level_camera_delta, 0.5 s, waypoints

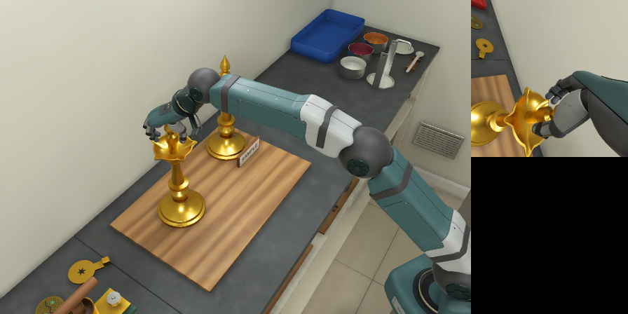R -172 727 801, 4 96 27, -99 0 15, 52, tips 15 13 125, 21 80 125, 4 80 125. Base. Camera 1045, 0 71 71, 100 0 0

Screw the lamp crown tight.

R504501507509491499501t500500500i500500500m500499500 B500500500
